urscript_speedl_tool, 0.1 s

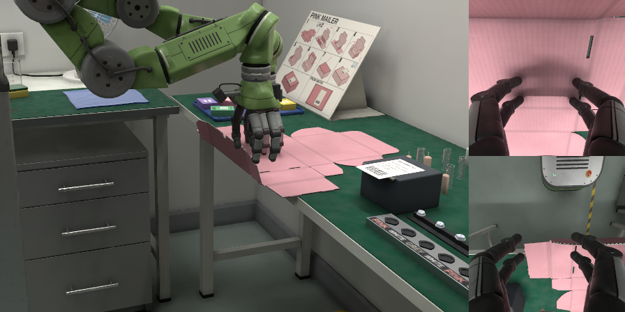R 49 436 1323, 1 100 2, -38 -1 93, 79, tips 18 -47 146, 18 47 147, -18 49 148, -18 -48 146. L 79 511 1597, 1 100 0, -38 0 92, 80, tips 18 48 147, 18 -48 146, -18 -48 147, -18 48 146. Base. Camera 1281, 1 32 95, 100 -2 0

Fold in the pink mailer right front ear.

speedl(in_tool([0.004, -0.021, -0.004, -0.01, 0.02, 0.01]), a=5) # right
rq_move(96) # right
set_thumb([0.000, 0.000, 0.000]) # right
set_index([0.000, 0.000, 0.000]) # right
set_middle([0.000, 0.000, 0.000]) # right
set_ring([0.000, 0.000, 0.000]) # right
speedl(in_tool([-0.001, -0.003, 0.000, 0.00, 0.00, 0.00]), a=5) # left
rq_move(93) # left
set_thumb([0.000, 0.000, 0.000]) # left
set_index([0.000, 0.000, 0.000]) # left
set_middle([0.000, 0.000, 0.000]) # left
set_ring([0.000, 0.000, 0.000]) # left
set_base([0.000, 0.000, 0.00])
